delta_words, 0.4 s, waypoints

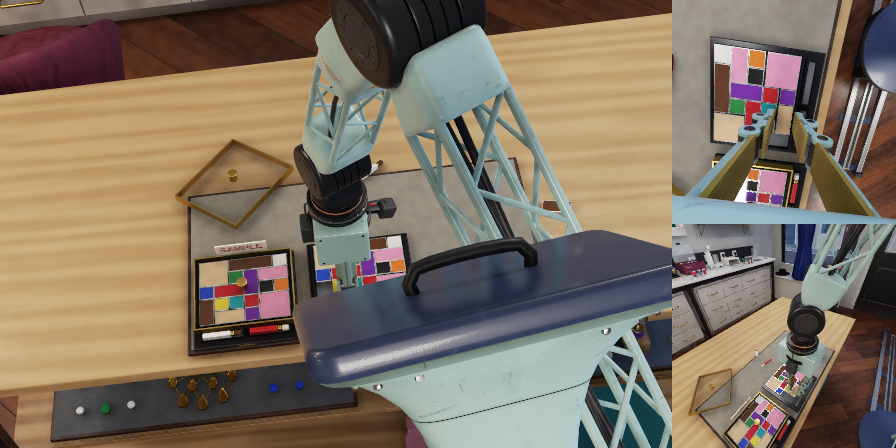R -98 1446 927, 0 100 0, 9 0 -100, 31. Base. Camera 2301, -7 80 59, 100 8 0

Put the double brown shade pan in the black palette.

R right 10 up 7 away 5 open 5 B500500500
